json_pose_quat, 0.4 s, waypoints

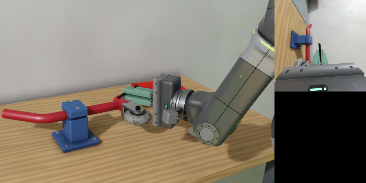R 458 159 168, 83 56 -5, 3 4 100, 6. Base. Camera -215 488 476, 82 -43 -37, -45 -89 4
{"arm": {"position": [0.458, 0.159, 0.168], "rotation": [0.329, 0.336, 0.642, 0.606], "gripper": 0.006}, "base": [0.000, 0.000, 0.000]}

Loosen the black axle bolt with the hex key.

{"arm": {"position": [0.462, 0.155, 0.147], "rotation": [0.332, 0.330, 0.625, 0.624], "gripper": 0.000}}
